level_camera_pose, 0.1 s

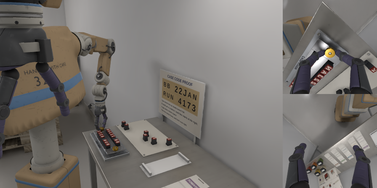R -164 150 304, 0 100 0, 28 0 96, 126, tips 0 -74 146, 0 74 147. L -240 585 1166, 0 100 0, 39 1 92, 27, tips 0 23 146, 0 -21 147. Base. Camera 630, 0 30 95, 100 0 0
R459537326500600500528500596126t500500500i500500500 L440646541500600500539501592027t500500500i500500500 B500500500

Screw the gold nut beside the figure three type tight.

L440646541500600500539500592009t500474488i500536480
